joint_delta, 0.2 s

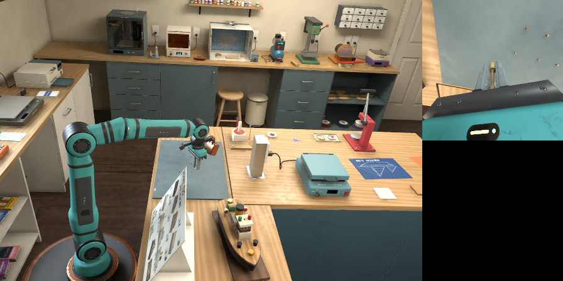R joints -25 -2 103 0 79 -5, 578 245 94, 0 1 -100, -50 87 1, 13. Base. Camera 537 -1240 1127, 6 86 -51, 100 -4 6

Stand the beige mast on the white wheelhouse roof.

R571497469495534455496 B500500500
